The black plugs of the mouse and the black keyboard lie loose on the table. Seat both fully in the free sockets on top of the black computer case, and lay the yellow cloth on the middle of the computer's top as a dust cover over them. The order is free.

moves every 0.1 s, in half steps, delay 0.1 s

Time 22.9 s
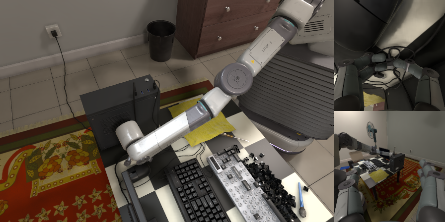C552 R551586553471507405404497529126t500425646i512574647m488574647e645634591 L482708354510598519411500546012t500516628i512485627m488488630e556620374

L496520501
hold
hold
L496522501
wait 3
L494514500
L496506501504502499500
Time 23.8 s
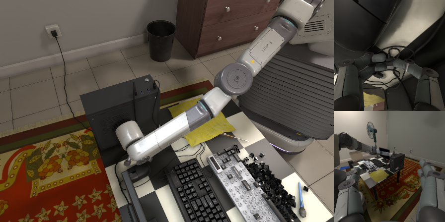C552 R551586553471507404404497529126t500425646i512574647m488574647e645634591 L482708354510598519411500546011t500516628i512486627m488488630e556620374

L497496503
L497486506
L500474508t500492497i500505499
L502468511501500499500t500494497i500504499m500507497
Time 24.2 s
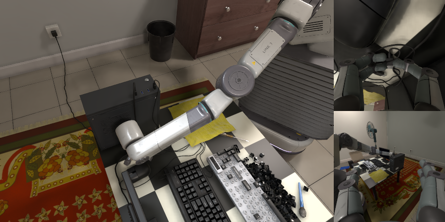C552 R551586553471507404404497529126t500425646i512574647m488574647e645634591 L482707355510597520411500546011t500516628i512486629m488488630e558620372

L505468512
L504470513t500493497
L501476510m500507497
L500484506
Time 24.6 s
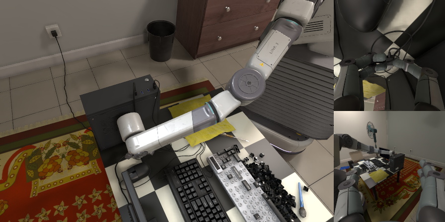C552 R551586553471507404404497529126t500425646i512574647m488574647e645634591 L484699358511597521411500546011t500516629i512486629m488488631e564618365

L499494501
hold
hold
hold
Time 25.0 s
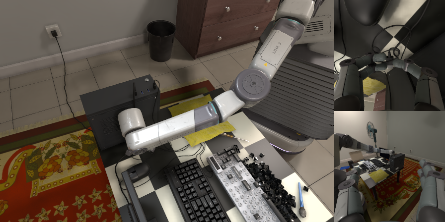C552 R551586553471507404404497529126t500425646i512574647m488574647e645634591 L485695359511597521411500546011t500515630i512486630m488488631e566617363

hold
L497490500500500506500
L500472503499502514500
L504454504498502521500e570486452
L503446506498502524500e575492458
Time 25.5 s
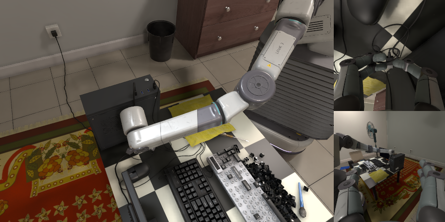C552 R551586553471507404404497529126t500425646i512574647m488574647e645634591 L485692359506598521412496547011t500515630i512486630m488488631e570615360

L504440504498500524500e576498465
L505440506499500525500
L504444504498502524500
L503452503498502521500
